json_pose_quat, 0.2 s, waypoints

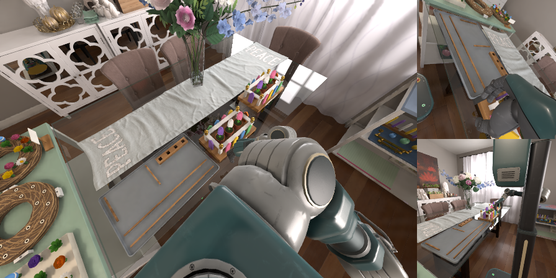R 157 -310 166, -1 3 -100, 81 59 1, 37, tips 15 21 125, 24 73 126, 6 73 126, -10 40 66, -22 40 59. Base. Head -46 60. Camera 95 -52 755, 35 -36 -87, -72 -69 0
{"arm": {"position": [0.157, -0.310, 0.166], "rotation": [0.013, -0.451, -0.892, -0.010], "gripper": 0.037, "thumb": [0.015, 0.021, 0.125], "index": [0.024, 0.073, 0.126], "middle": [0.006, 0.073, 0.126], "ring": [-0.010, 0.040, 0.066], "little": [-0.022, 0.040, 0.059]}, "base": [0.000, 0.000, 0.000], "head": [-0.803, 1.051]}

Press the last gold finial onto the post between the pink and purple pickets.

{"done": true}
